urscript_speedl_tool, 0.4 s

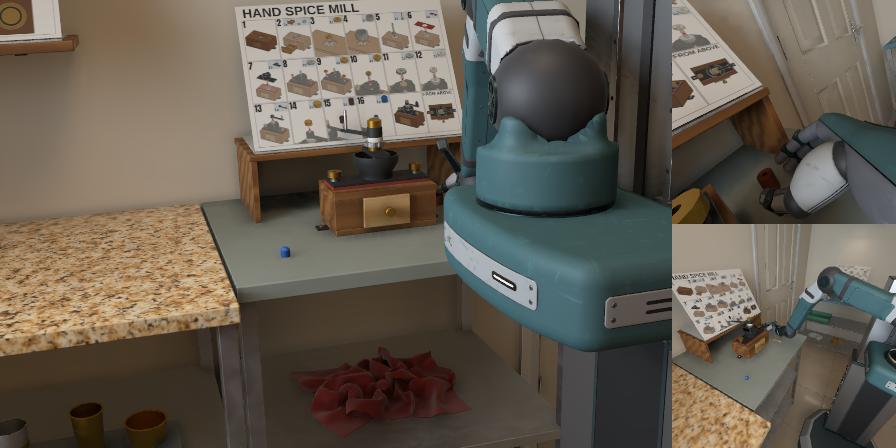R 195 393 1560, -55 40 74, 79 -5 61, 33, tips 16 23 124, 21 71 126, 4 71 125. Base. Camera 1273, -1 28 96, 100 5 0

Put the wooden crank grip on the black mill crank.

speedl(in_tool([-0.004, 0.028, 0.074, 0.02, 0.00, -0.01]), a=5)
rq_move(168)
set_thumb([0.000, 0.000, 0.000])
set_index([0.000, 0.000, 0.000])
set_middle([0.000, 0.000, 0.000])
set_base([0.000, 0.000, -0.002])
